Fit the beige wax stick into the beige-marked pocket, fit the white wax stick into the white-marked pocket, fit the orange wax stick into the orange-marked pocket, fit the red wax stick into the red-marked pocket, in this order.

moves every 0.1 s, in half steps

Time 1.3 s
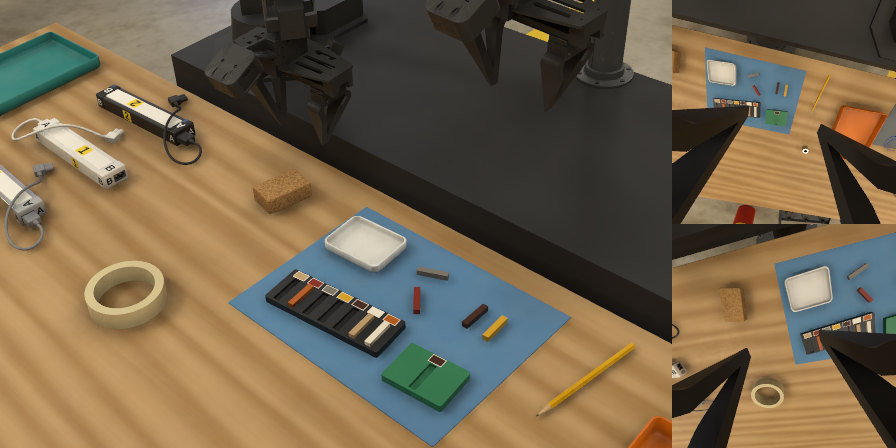C539 R480654486500600502571501429066 L537622446502600500570499429066

R500482498496500499492 L500488500501500504500
R505490481490500503500
R514502457483498509489
R522518430474498514500
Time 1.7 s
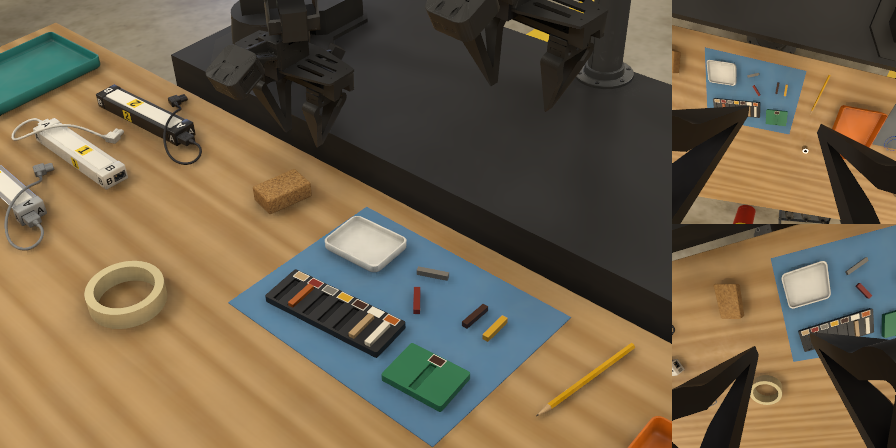C539 R480654485498600500571501429050 L537622446502600500570499429066

R531534412469496519492
R535544401465496522500
R534550396463496524492
R532554392462496526500
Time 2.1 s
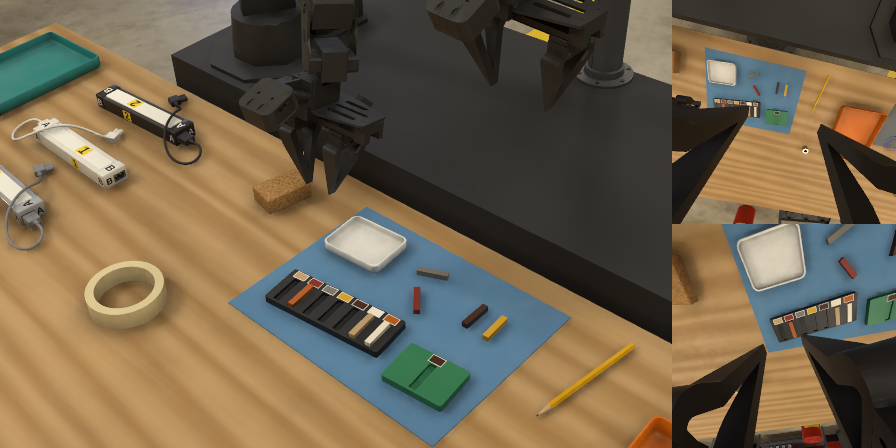C539 R485664470485597483572499430034 L537622446502600500570499429066

R529554388462494526493
R527556387462494526500
R525558385461494524492
R524556393463496524500
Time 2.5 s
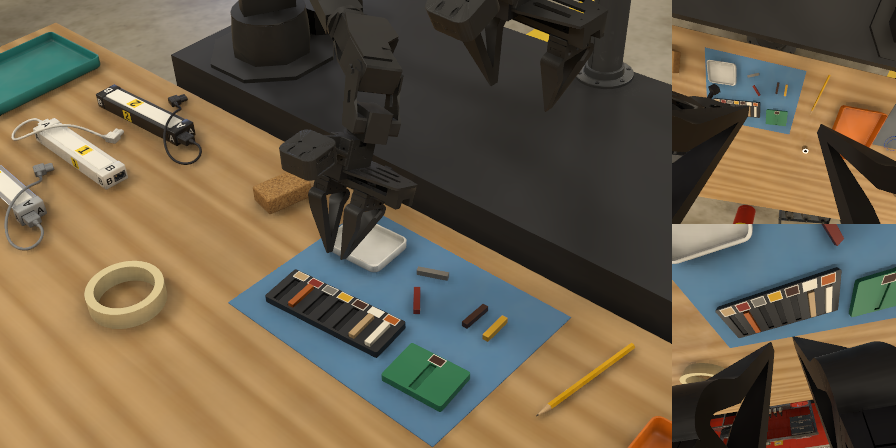C539 R488677453472590466574497432019 L537622446502600500570499429066

R524550405467496521500
R524536430474496516500
R522518456
R516502475488498504500
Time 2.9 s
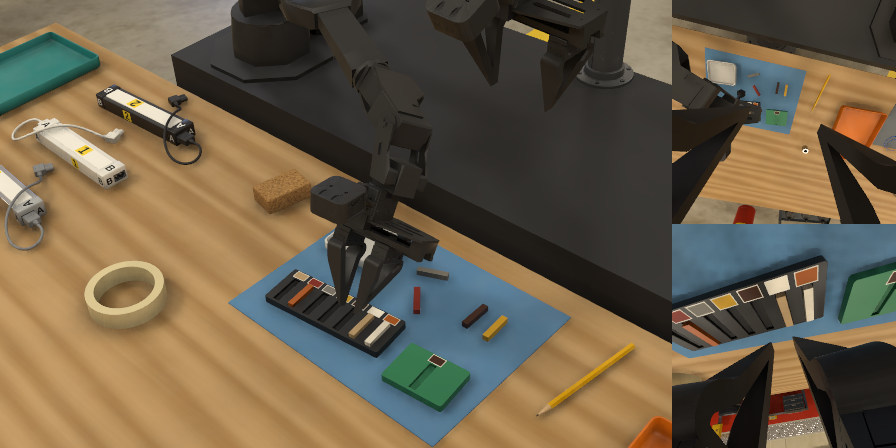C539 R491686444465583457575497434019 L537622446502600500570499429066

R512490484
hold
hold
hold
hold
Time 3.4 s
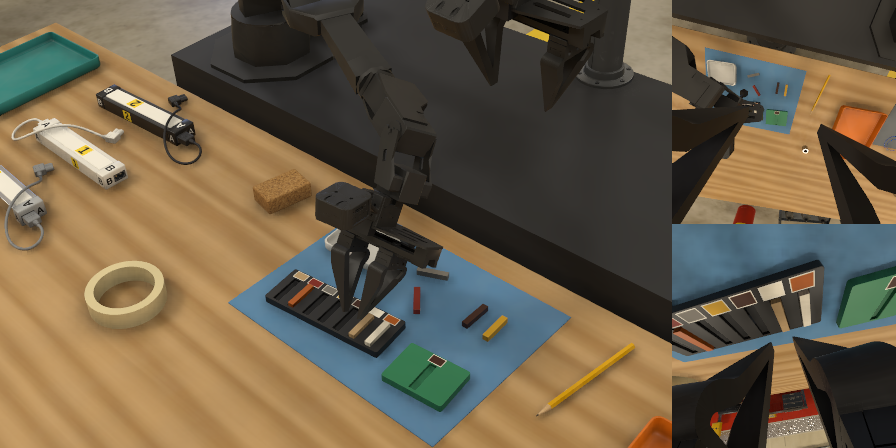C539 R492687443465582456575497434019 L537622446501600500570499429066

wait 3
R511492492494498499500
R515504494494496499500
R517514493
R514520496
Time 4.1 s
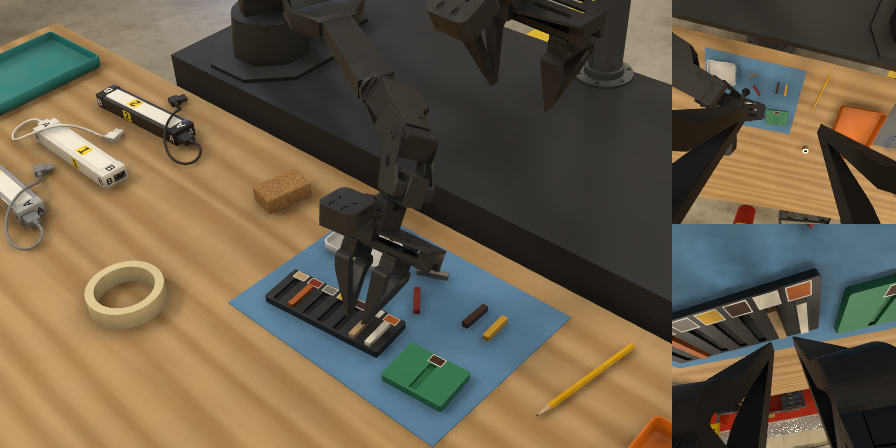C539 R493689443465582455576496435019 L537622446501600500570499429066

R508514497
R503506495
R501498496
hold
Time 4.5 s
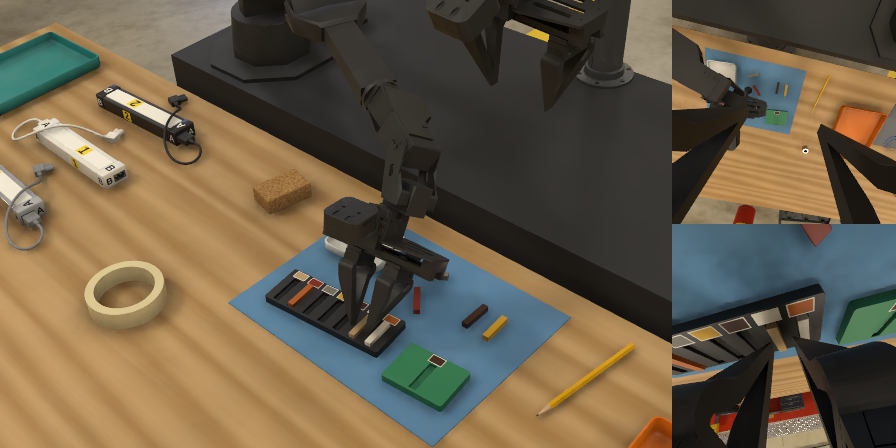C539 R494693443466582454576496435020 L537622446501600500570499429066

hold
hold
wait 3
R501490496498500498487
hold
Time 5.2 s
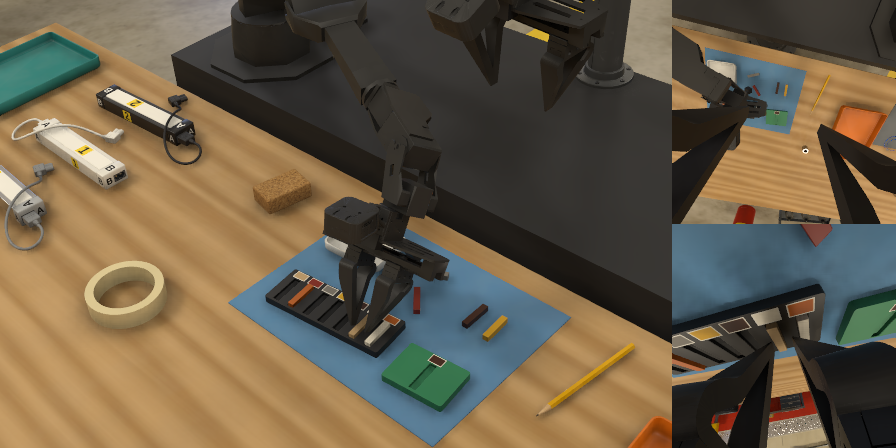C539 R494693443465582454576496435008 L537622446501600500570499429066

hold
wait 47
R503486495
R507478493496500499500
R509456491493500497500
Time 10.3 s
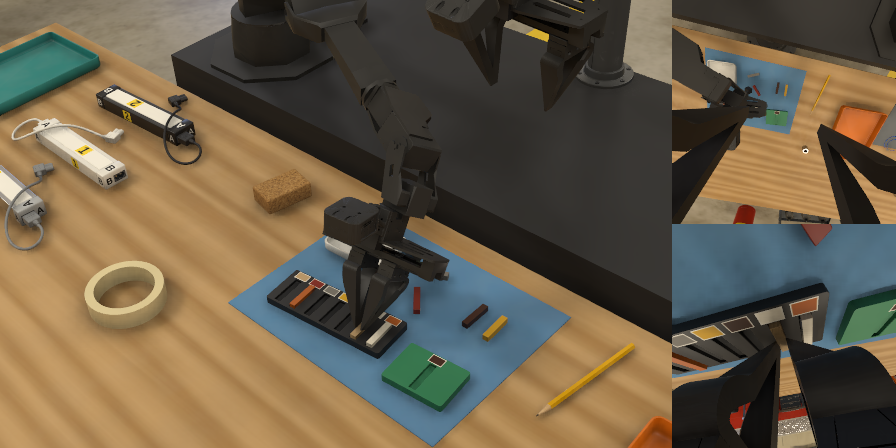C539 R494693443465582454576496435007 L536622446501600500570499429066

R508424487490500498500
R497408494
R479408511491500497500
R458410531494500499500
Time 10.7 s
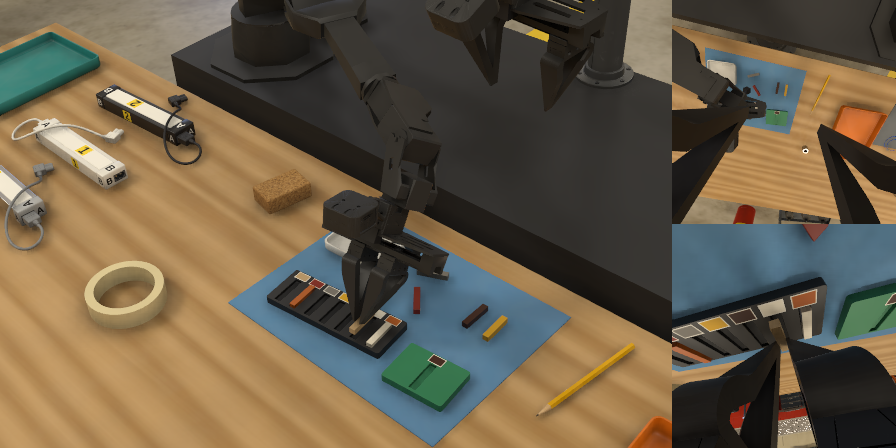C539 R493690444465582455576497435007 L536622446501600500570499429066

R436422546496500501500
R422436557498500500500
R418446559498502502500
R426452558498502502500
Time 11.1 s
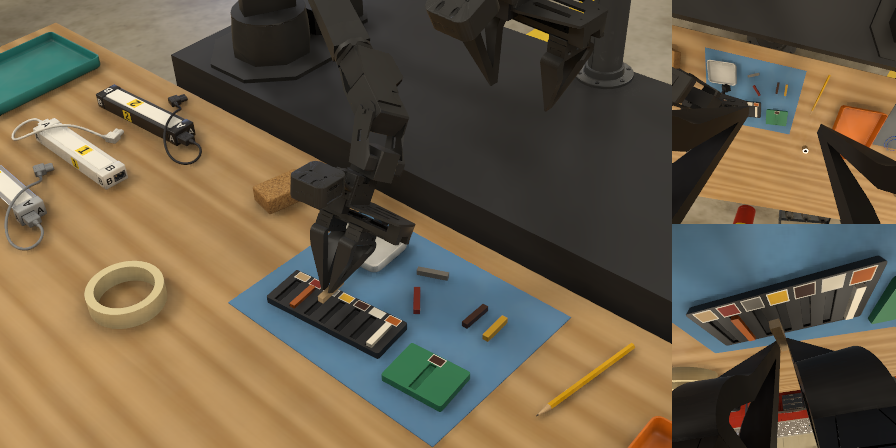C539 R485686452464583457576500435008 L536622446501600500570499429066

R437460552498500502500
R450476540500498502500
R459500521500498502500
R466510505500498502500
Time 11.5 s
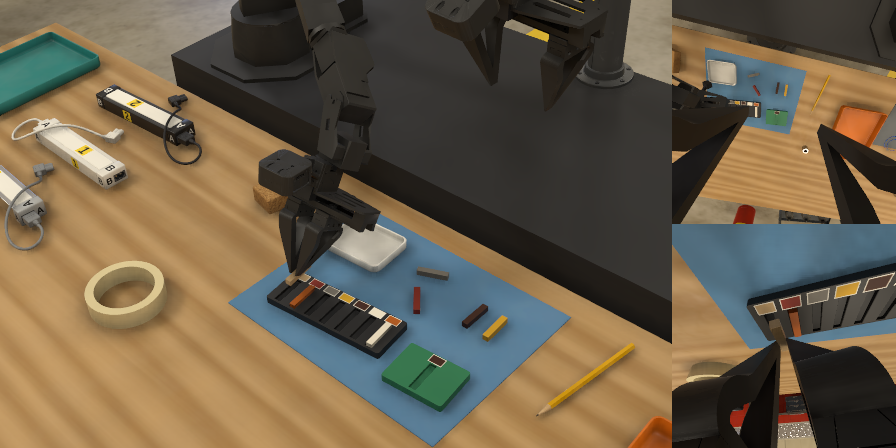C539 R474688462462584462576505435007 L536622446501600500570499429066

R477502493
hold
R493494493
hold
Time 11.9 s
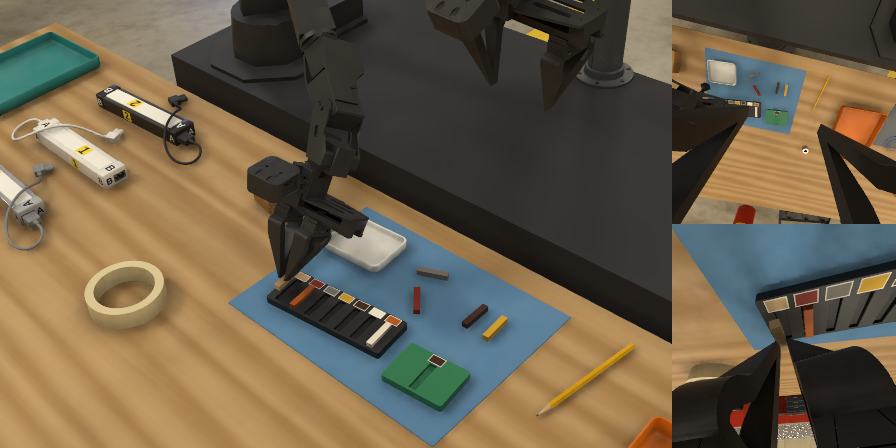C539 R471689462462584461576505435007 L536622446501600500570499429066

hold
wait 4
R500498488498500498500
R501502482
R501502480
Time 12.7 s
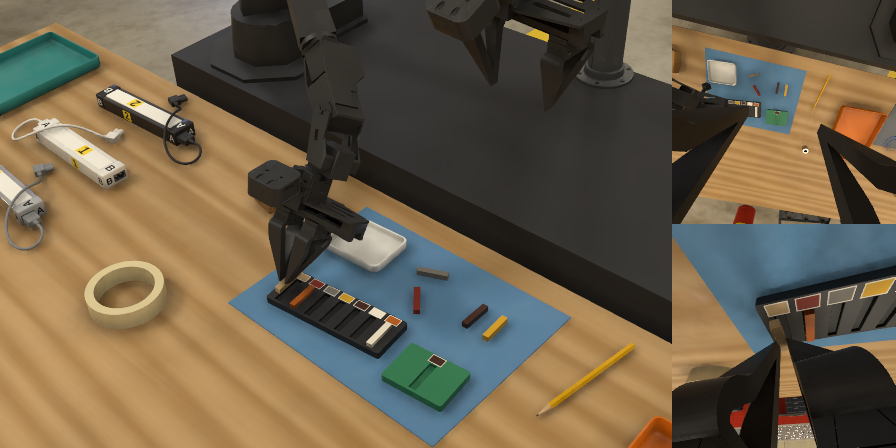C539 R471691462462585462576505436007 L536622446501600500570499429066

R499494478
R499488480
R497488480
R498486484492500499500
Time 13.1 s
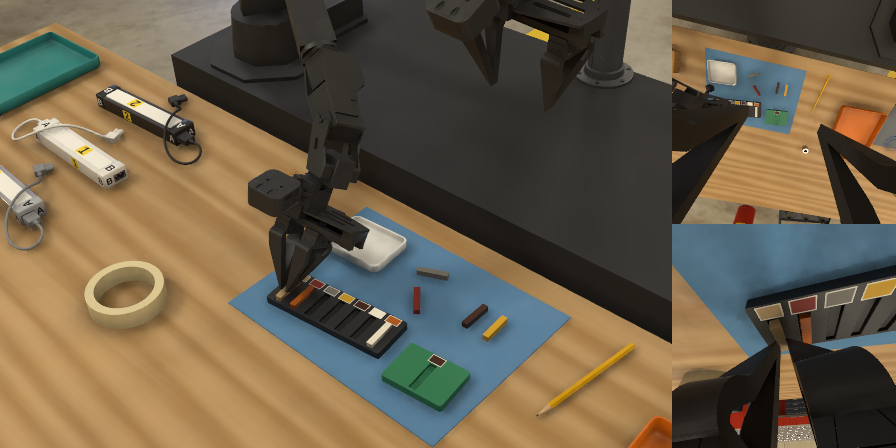C539 R471692460463585462576505436007 L536622446501600500570499429066

R500484488490500498500
R500480490483500495500
R499478494481500495500
R499476496481500493500
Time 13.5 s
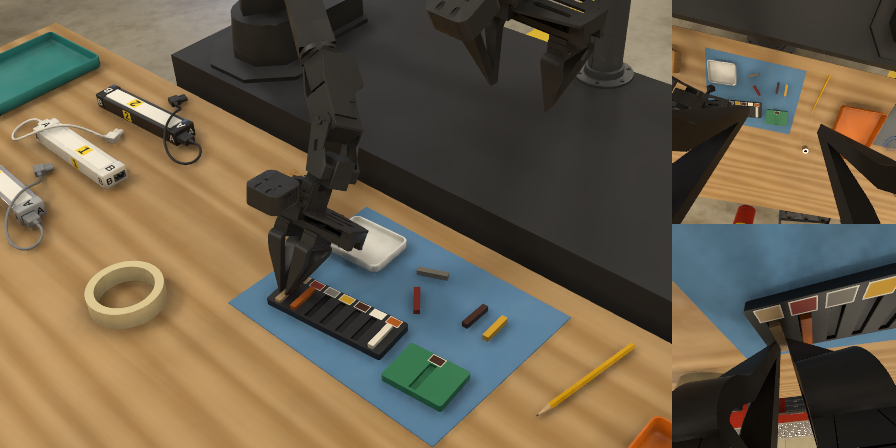C539 R471693459463583458576501435007 L536622446501600500570499429066

R500476498485500494500
R500476498489500496500
hold
hold
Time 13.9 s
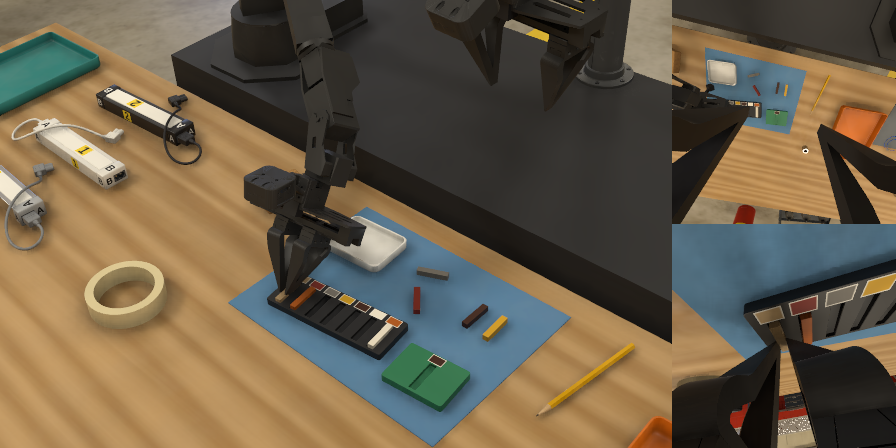C539 R471693459465582454576496435007 L536622446501600500570499429066

R499478496496500499506 L490512498499498506494
R501474496 L475538496495496507488
R502458488491500497500 L456566493491494509500
R503438481490500498500 L442586491491494507494
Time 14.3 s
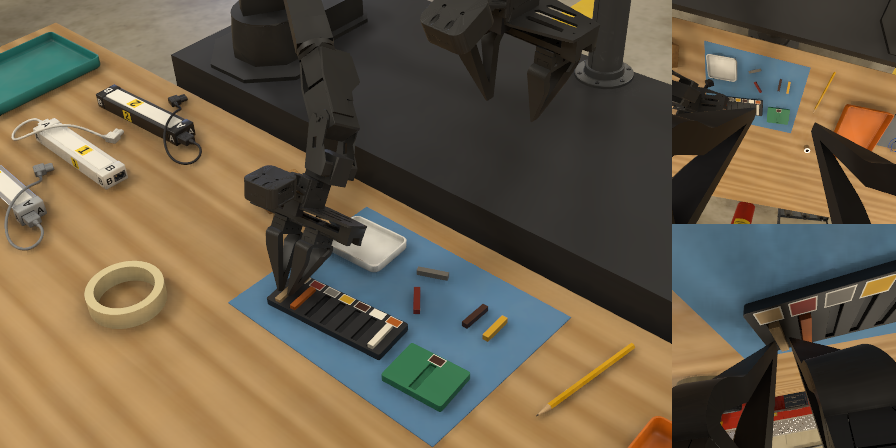C539 R471693460465582454576496436013 L534625445500600499571500430054

R501422480 L434594492489494510500
R499408482490502498507 L432598490489492510494
R491390495 L432600490489492510500
R480382513490502498500 L430602491489492510495
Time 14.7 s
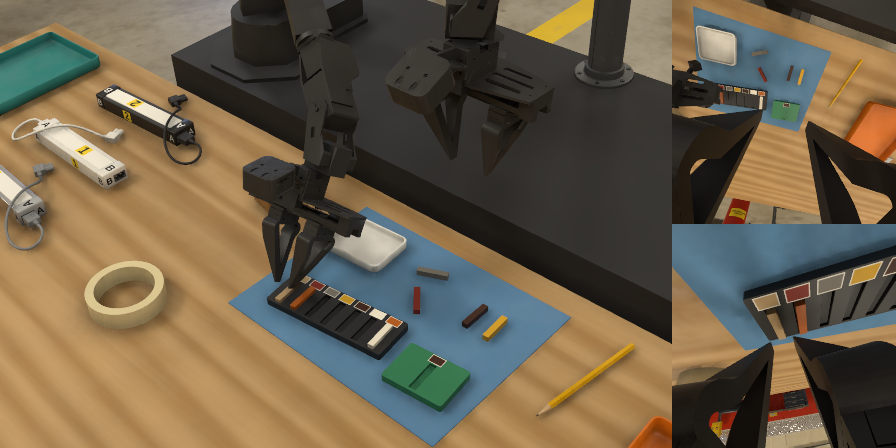C539 R471688459465582454576496435020 L523642444495600493575499434042

R466384540 L429604489489494510500
R451398564 L429602487489494510494
R443412580492500499500 L429602485489494510500
R440422586 L429602485490494512494
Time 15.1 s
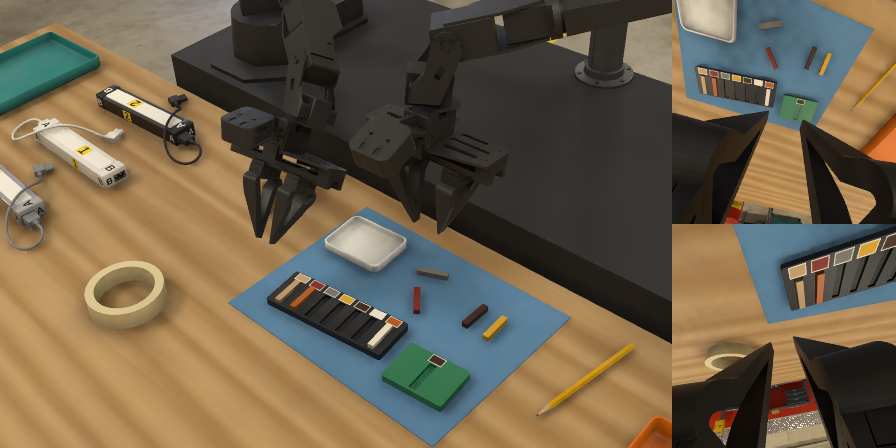C539 R467678467465582454576495435020 L513658442492599488577498437031

R438430586 L427602487490492512500
R438438586 L425600489490492514494
R437448589 L430592493490494514500
R439456590 L440578493492496511500
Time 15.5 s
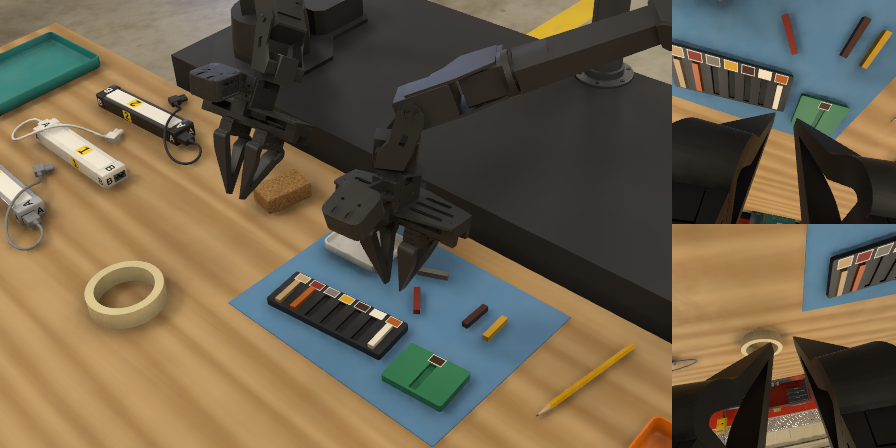C539 R456671483465581453576495435020 L503678439489598481581498441019

R446462583 L460556488
R456464568492498501500 L475534480497500505500
R472470543 L484514478
L486502476
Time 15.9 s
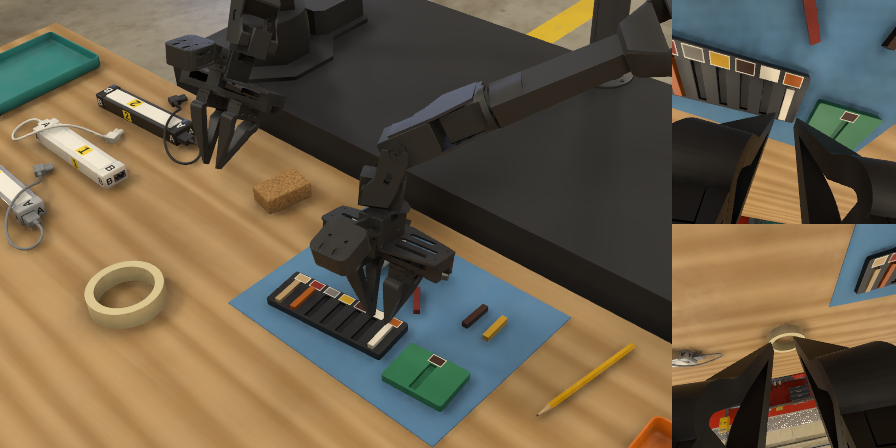C539 R449668495465581452576495435020 L499688438488597479581497442019

L487494484
hold
R498476498
hold
hold
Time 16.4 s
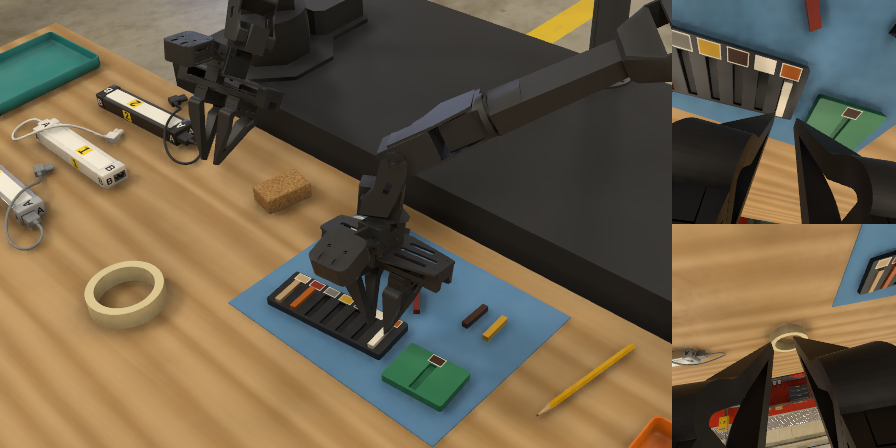C539 R448668496465581452576495436020 L499689436488597478581497442019

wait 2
L488500502499502506500
L487512506
L489522508
L493524509
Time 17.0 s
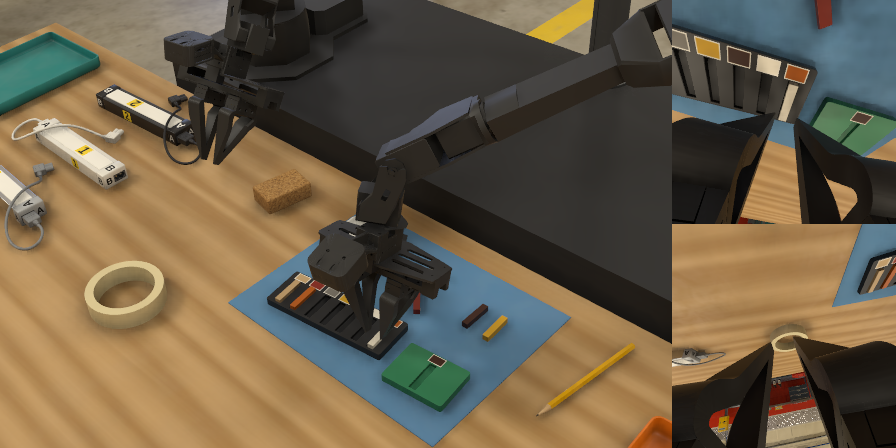C539 R448668496465581452576495436020 L498692436487597478581498442019

L493516507
L494508503
hold
L494496501
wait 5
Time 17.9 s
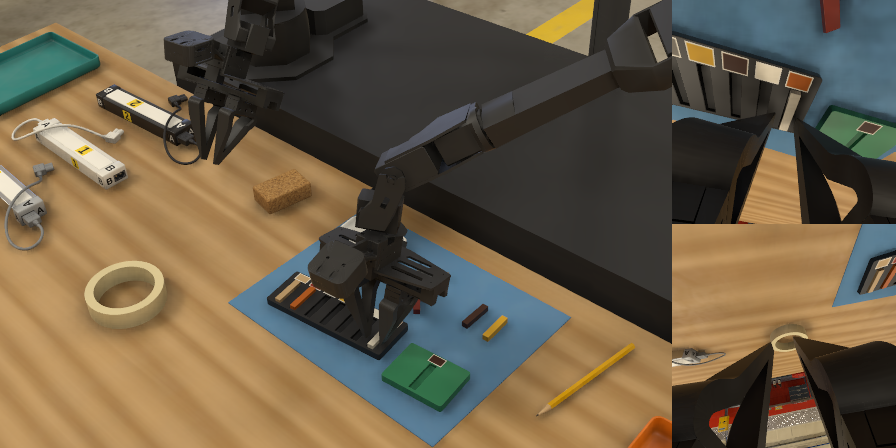C539 R448668496465581452576495436020 L497694437487597478581498442019

L496496503498500502487
hold
L496496503
hold
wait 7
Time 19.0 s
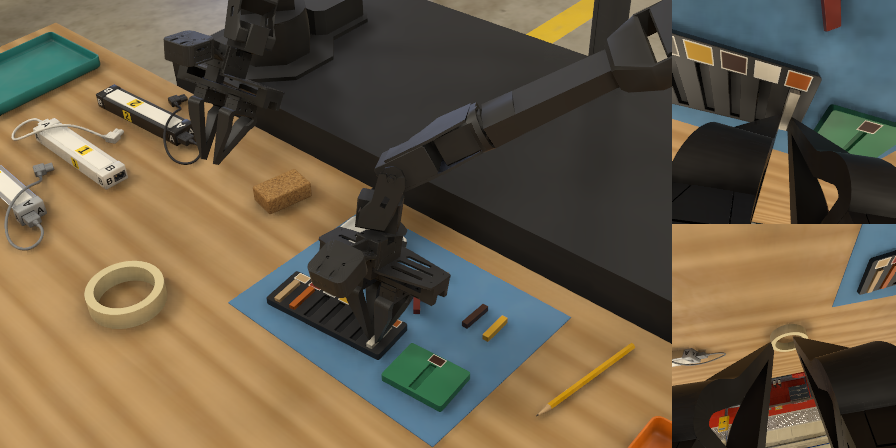C539 R448668497465581452576495436020 L497694437486596478581498442007

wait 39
L492484503501500504500
L484460504502500510500
L481444505502500512500
R499478494 L478432503
L475432508501500506500
L470450517499500496500
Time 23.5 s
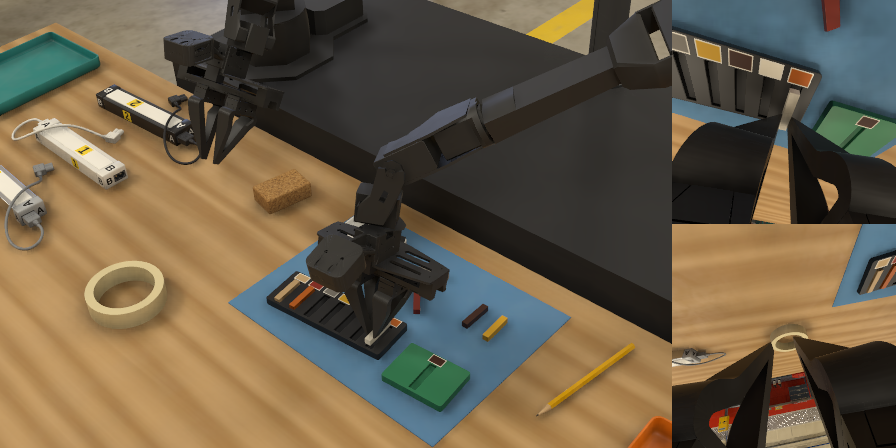C539 R448668497465581452576495436020 L497692437486597478581498442007

L473470522498500488500
L479498523497500482500
L485506521
L486500514
